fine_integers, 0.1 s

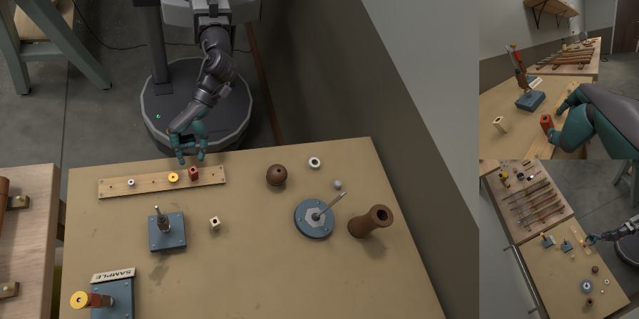R 705 -127 943, 75 5 -66, 6 -100 0, 13, tips 15 25 122, 15 69 123, 6 36 86, -9 32 78, -18 32 70. Base. Camera 1041 -157 1616, -41 20 -89, 22 97 11
70546,-12655,94314,-28365,-916,-12831,1318,1505,2466,12213,1531,6949,12268,599,3619,8642,-867,3167,7819,-1827,3211,6999,0,0,0

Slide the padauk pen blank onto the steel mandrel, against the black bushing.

70906,-12601,93933,-28370,-926,-12791,1309,1505,2511,12210,1466,6937,12321,596,3609,8641,-857,3138,7727,-1810,3228,7014,6,-1,1
